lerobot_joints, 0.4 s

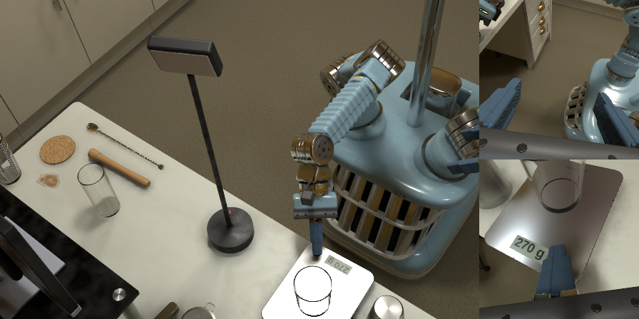R joints 111 -57 103 73 67 54 131, 644 99 794, 58 44 -69, 61 -79 0, 0. L joints -27 -21 -29 94 21 94 98, 324 260 917, 17 -77 -62, -98 -17 -6, 94. Torso joints 226. Camera 1177 488 2011, -41 -45 -79, -62 78 -12
{"right_j1.pos": 110.9, "right_j2.pos": -56.7, "right_j3.pos": 102.7, "right_j4.pos": 73.5, "right_j5.pos": 67.3, "right_j6.pos": 53.7, "right_j7.pos": 131.4, "right_grip.pos": 0, "left_j1.pos": -26.6, "left_j2.pos": -20.8, "left_j3.pos": -28.5, "left_j4.pos": 93.9, "left_j5.pos": 20.8, "left_j6.pos": 93.6, "left_j7.pos": 98.2, "left_grip.pos": 100, "t1.pos": 226.3}

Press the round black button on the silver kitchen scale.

{"right_j1.pos": 110.8, "right_j2.pos": -56.8, "right_j3.pos": 103.2, "right_j4.pos": 74.9, "right_j5.pos": 68.0, "right_j6.pos": 52.7, "right_j7.pos": 130.1, "right_grip.pos": 0, "left_j1.pos": -26.6, "left_j2.pos": -20.8, "left_j3.pos": -28.6, "left_j4.pos": 93.9, "left_j5.pos": 20.9, "left_j6.pos": 93.6, "left_j7.pos": 98.1, "left_grip.pos": 100, "t1.pos": 226.3}
